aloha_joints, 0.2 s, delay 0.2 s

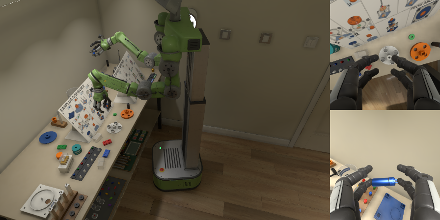R joints 32 -18 80 60 52 -74 68, 645 -410 361, 92 -2 -40, 8 -97 23, 55, tips 18 -36 146, 18 35 147, -18 37 147, -18 -36 147. L joints -10 -7 79 41 59 -146 119, 523 119 180, 0 0 -100, -64 -76 0, 28, tips 18 22 147, 18 -22 146, -18 -22 146, -18 22 146. Torso joints 751. Base. Camera 183 1324 1150, -5 -76 -64, -100 7 -1
[-0.175, -0.121, 1.371, 0.708, 1.028, -2.552, 2.072, 0.22, 0.018, 0.022, 0.147, 0.018, -0.022, 0.146, -0.018, -0.022, 0.146, -0.018, 0.022, 0.146, 0.557, -0.312, 1.397, 1.050, 0.912, -1.294, 1.179, 0.43, 0.018, -0.036, 0.146, 0.018, 0.035, 0.147, -0.018, 0.037, 0.147, -0.018, -0.036, 0.147, 0.751, 0.000, 0.000, 0.000]

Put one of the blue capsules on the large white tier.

[-0.159, -0.138, 1.379, 0.720, 1.036, -2.554, 2.060, 0.23, 0.018, 0.022, 0.147, 0.018, -0.022, 0.147, -0.018, -0.022, 0.147, -0.018, 0.022, 0.147, 0.542, -0.335, 1.411, 1.071, 0.894, -1.295, 1.194, 0.44, 0.018, -0.035, 0.147, 0.018, 0.035, 0.147, -0.018, 0.015, 0.142, -0.018, -0.015, 0.142, 0.751, -0.012, 0.055, -0.031]
